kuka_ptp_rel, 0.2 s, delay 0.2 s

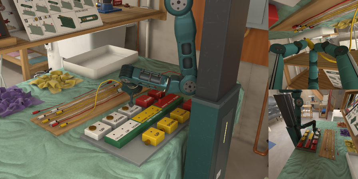R joints -30 -18 121 -44 -112 18, 371 -48 918, 75 -49 -45, 66 45 60, 12, tips 0 -23 152, 9 5 149, -8 5 150. Torso joints 740. Base. Camera -490 1075 1549, 53 -74 -42, -81 -59 2

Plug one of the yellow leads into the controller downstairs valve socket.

PTP_REL {A1 -11.40, A2 -4.36, A3 5.32, A4 6.96, A5 -0.13, A6 17.64}
GRIP(0.4)
